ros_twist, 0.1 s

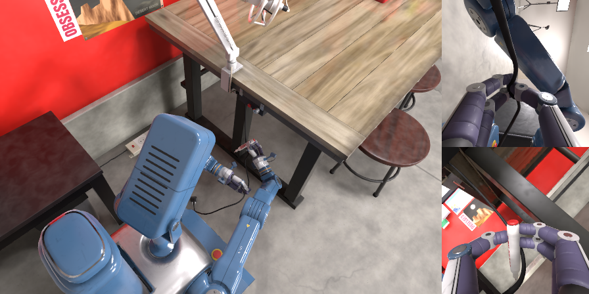R 695 167 368, 27 91 32, 71 3 -70, 11, tips 0 -17 130, 12 11 130, -12 11 130. L 497 -1 348, 20 -97 -13, -2 -13 99, 0, tips 0 -6 140, 12 -7 143, -12 2 144. Camera -26 -311 1491, 43 40 -81, 71 -70 3

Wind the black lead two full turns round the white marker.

right_twist: {linear: {x: 0.007, y: 0.001, z: 0.001}, angular: {x: -0.09, y: -0.01, z: -0.04}}
right_gripper: {position: 0.000}
right_thumb: {thumb_x: 0.000, thumb_y: 0.000, thumb_z: 0.000}
right_index: {index_x: 0.000, index_y: 0.000, index_z: 0.000}
right_middle: {middle_x: 0.000, middle_y: 0.000, middle_z: 0.000}
left_twist: {linear: {x: 0.003, y: 0.016, z: 0.045}, angular: {x: -0.01, y: 0.06, z: -0.06}}
left_gripper: {position: 0.000}
left_thumb: {thumb_x: 0.000, thumb_y: 0.000, thumb_z: 0.000}
left_index: {index_x: 0.000, index_y: 0.000, index_z: 0.000}
left_middle: {middle_x: 0.000, middle_y: 0.000, middle_z: 0.000}
